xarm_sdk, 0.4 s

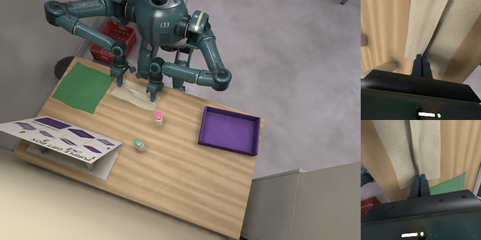R 394 -101 846, 41 0 -91, 91 -1 41, 2. L 416 99 847, 42 0 -91, -91 0 -42, 2. Base. Camera 859 347 1883, -34 -6 -94, -32 94 5
right.set_servo_cartesian([393.6, -101.2, 846.1, 155.5, -0.1, 89.5])
right.set_gripper_position(17)
left.set_servo_cartesian([416.3, 99.3, 846.6, -154.9, -0.1, -90.3])
left.set_gripper_position(16)
base.move(0.0, 0.0, 0.0)

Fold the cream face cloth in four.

right.set_servo_cartesian([389.7, -100.9, 848.2, 155.5, -0.1, 89.5])
right.set_gripper_position(218)
left.set_servo_cartesian([412.8, 99.3, 848.7, -154.8, 0.0, -90.2])
left.set_gripper_position(217)
base.move(0.0, 0.1, 0.0)
